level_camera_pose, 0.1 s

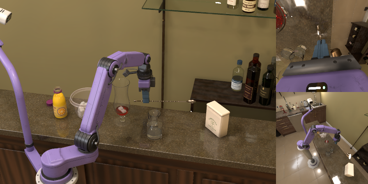R 18 1102 1640, 4 100 -1, 11 0 99, 3. Camera 1167, -1 54 84, 100 2 0
R505776660504600499511500599003

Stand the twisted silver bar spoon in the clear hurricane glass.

R504765661511599498491503599000
